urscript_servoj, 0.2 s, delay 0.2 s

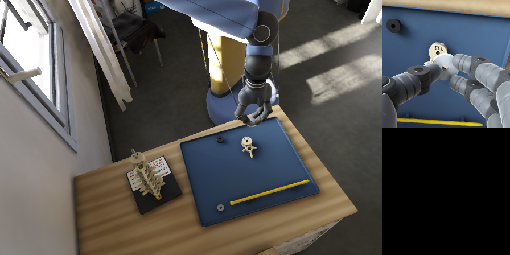R joints 11 119 -19 126 -67 18 64, 455 -629 155, 1 0 -100, 53 85 1, 11, tips 0 -18 176, 15 16 178, -15 15 179. Torso joints 504. Base. Camera 742 -1153 935, -46 37 -81, 74 67 -11
servoj([0.2000, 2.0778, -0.3382, 2.2020, -1.1717, 0.3195, 1.1232])
rq_move(236)
set_thumb([0.000, -0.018, 0.176])
set_index([0.015, 0.016, 0.178])
set_middle([-0.015, 0.015, 0.179])
set_torso([0.504])
set_base([0.000, 0.000, 0.0000])

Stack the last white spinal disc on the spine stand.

servoj([0.3163, 2.1779, -0.4910, 2.0275, -1.1986, 0.4502, 0.8776])
rq_move(255)
set_thumb([0.000, -0.005, 0.171])
set_index([0.015, 0.006, 0.174])
set_middle([-0.015, 0.004, 0.174])
